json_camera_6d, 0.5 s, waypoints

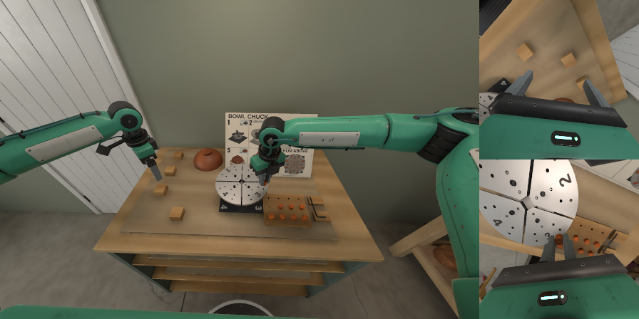R 92 78 590, -1 75 67, 89 -30 34, 17. L -324 34 590, 0 75 66, -69 -48 54, 104. Base. Camera 604, 0 -75 -66
{"right": {"position": [0.092, 0.078, 0.590], "rotation": [-0.449, -0.596, 0.666, 0.893, -0.295, 0.339], "gripper": 0.017}, "left": {"position": [-0.324, 0.034, 0.590], "rotation": [-0.725, 0.453, -0.519, -0.689, -0.480, 0.543], "gripper": 0.104}, "base": [0.000, 0.000, 0.000]}

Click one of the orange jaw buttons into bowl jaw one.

{"right": {"position": [0.001, 0.010, 0.663], "rotation": [-0.449, -0.598, 0.664, 0.893, -0.296, 0.338], "gripper": 0.000}, "left": {"position": [-0.325, 0.034, 0.591], "rotation": [-0.725, 0.453, -0.520, -0.689, -0.479, 0.544], "gripper": 0.104}, "base": [0.000, 0.000, 0.000]}
